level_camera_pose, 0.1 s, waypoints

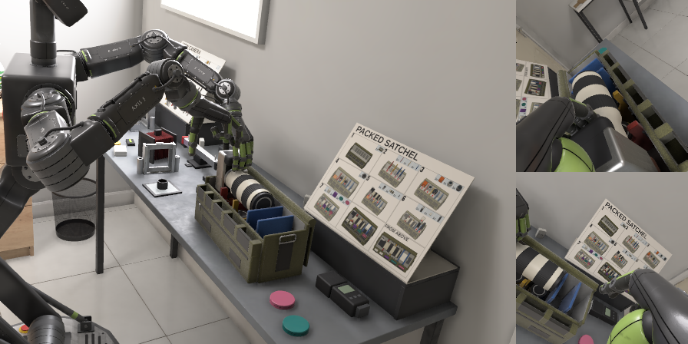R -52 446 1216, 15 99 7, 88 -17 44, 96, tips 15 -9 124, 24 100 126, 6 103 126, -10 40 66, -21 39 60. L -9 609 1534, -1 100 -1, -47 1 89, 57, tips 14 -8 124, 21 -81 126, 4 -79 126, -12 -83 122, -27 -87 110. Base. Camera 814, 5 38 92, 99 -12 0
R487611554515599507588483544096t500500500i500500500m500500500r500500500l500500500 L498652634499600499453501589057t500500500i500500500m500500500r500500500l500500500 B500500500

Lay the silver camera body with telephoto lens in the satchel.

R487611554515599507588483544095i500503499r500500499 L497662634501600497453503588042t505449485i500525495m500512497r500506499l499498499 B500501500
